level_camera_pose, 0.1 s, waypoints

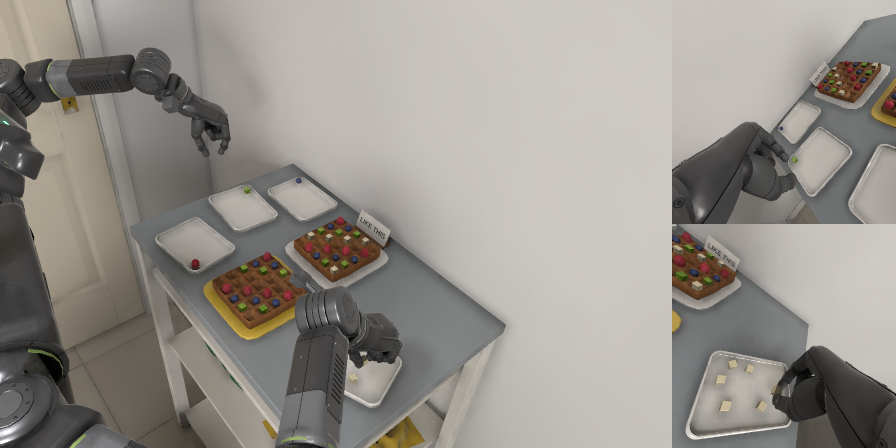R 99 765 566, 0 100 0, 82 0 57, 1, tips 15 35 125, 16 58 126, 6 44 69, -10 41 62, -21 40 55. L -241 651 1040, 0 100 1, -93 0 -38, 9, tips 15 -30 125, 15 -64 126, 7 -44 74, -10 -40 66, -21 -39 60. Base. Camera 827, 4 63 77, 100 -6 0
R525691391500600500582500557001t500500500i500500500m500500500r500500500l500500500 L440663510500600501407500462009t500500500i500500500m500500500r500500500l500500500 B500500500

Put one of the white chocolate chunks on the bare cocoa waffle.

R514687406500600500583500556001t500504498i500496498 L440663510500600501407500463009m500500499l499500499
